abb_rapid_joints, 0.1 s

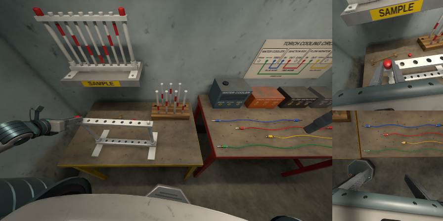R joints 5 102 4 116 105 -93 27, 408 -539 481, 0 0 -100, 0 -100 0, 128. L joints 101 116 -122 133 -140 38 -136, 419 568 318, 73 8 -68, 10 -100 -1, 29. Torso joints 827. Base. Camera 125 9 829, 64 10 -76, 15 -99 0
T_ROB_R: MoveAbsJ [5.0,101.6,4.4,116.2,104.6,-93.2,26.6], vmax, fine, tool0;
T_ROB_R: g_MoveTo 128.0;
T_ROB_L: MoveAbsJ [101.4,115.9,-121.9,133.1,-140.4,38.5,-136.1], vmax, fine, tool0;
T_ROB_L: g_MoveTo 28.7;
Set_torso [826.7];
Set_base [0.0,0.0,0.0];

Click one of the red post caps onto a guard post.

T_ROB_R: MoveAbsJ [4.0,102.2,5.1,116.1,105.0,-92.8,26.6], vmax, fine, tool0;
T_ROB_L: MoveAbsJ [101.1,115.0,-122.9,132.1,-139.8,38.0,-135.9], vmax, fine, tool0;
T_ROB_L: g_MoveTo 18.7;
Set_torso [825.3];
Set_base [0.0,0.1,0.0];
